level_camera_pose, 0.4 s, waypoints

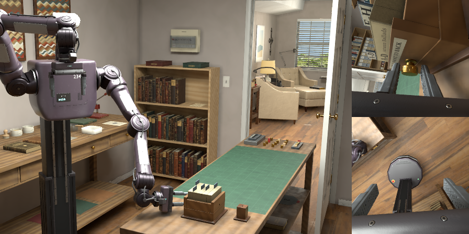R -416 234 1667, 0 100 0, -84 0 -55, 110. L 56 743 1865, 94 11 32, -6 98 -17, 34. Base. Camera 1650, 0 19 98, 100 -1 0
R396559667500600500416500445110 L514686716594511532494598483034 B500500500

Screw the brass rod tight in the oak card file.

L514686716593516532490597479039
